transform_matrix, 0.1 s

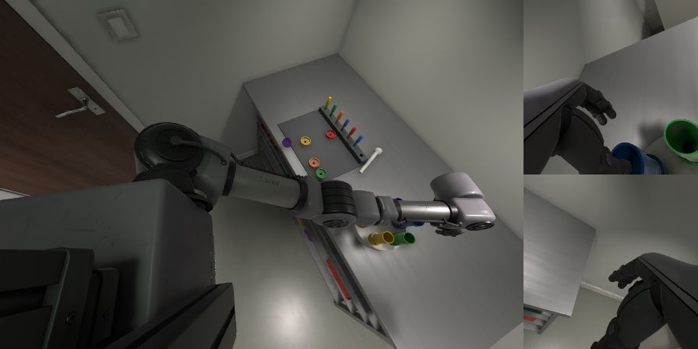R 486 -386 1227, 0 0 -100, 100 0 0, 96, tips 15 -12 123, 26 105 124, 5 106 125, -16 106 122, -40 102 103. L 741 66 999, 2 5 -100, -79 61 1, 58, tips 15 -9 124, 24 -82 125, 5 -83 125, -11 -40 66, -27 -38 60. Base. Head 81 66. Camera 169 59 1617, 6 40 -91, 99 -15 0
right matrix: 0.000 1.000 0.001 0.486 1.000 0.000 0.000 -0.386 0.000 0.001 -1.000 1.227; gripper: 0.096; thumb: 0.015 -0.012 0.123; index: 0.026 0.105 0.124; middle: 0.005 0.106 0.125; ring: -0.016 0.106 0.122; little: -0.040 0.102 0.103
left matrix: -0.611 -0.791 0.022 0.741 -0.790 0.612 0.050 0.066 -0.053 0.013 -0.998 0.999; gripper: 0.058; thumb: 0.015 -0.009 0.124; index: 0.024 -0.082 0.125; middle: 0.005 -0.083 0.125; ring: -0.011 -0.040 0.066; little: -0.027 -0.038 0.060
base: 0.000 0.000 0.000
head: 1.422 1.153

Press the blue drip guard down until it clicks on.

right matrix: 0.000 1.000 0.000 0.486 1.000 0.000 0.000 -0.386 0.000 0.000 -1.000 1.226
left matrix: -0.612 -0.791 0.022 0.738 -0.789 0.612 0.047 0.066 -0.051 0.011 -0.999 0.989; gripper: 0.056; thumb: 0.015 -0.010 0.124; index: 0.023 -0.082 0.125; little: -0.027 -0.038 0.059
